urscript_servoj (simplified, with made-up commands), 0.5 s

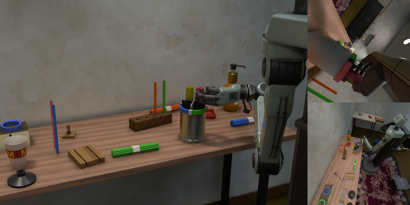R joints 45 9 118 98 -99 -142, 531 -88 206, 94 34 1, -34 94 2, 28, tips 19 32 148, 31 79 150, 9 80 150, -13 45 71. Torso joints 523. Camera -665 1116 814, 73 -58 -36, -62 -79 0
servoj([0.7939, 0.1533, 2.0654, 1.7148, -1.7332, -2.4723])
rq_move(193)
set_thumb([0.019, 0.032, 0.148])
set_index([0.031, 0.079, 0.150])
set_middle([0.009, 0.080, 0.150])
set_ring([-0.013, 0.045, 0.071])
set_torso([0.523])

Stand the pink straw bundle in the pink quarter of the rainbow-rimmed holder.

servoj([0.7936, 0.1523, 2.0639, 1.7107, -1.7348, -2.4722])
rq_move(166)
set_thumb([0.017, 0.022, 0.148])
set_index([0.031, 0.082, 0.150])
set_middle([0.009, 0.083, 0.149])
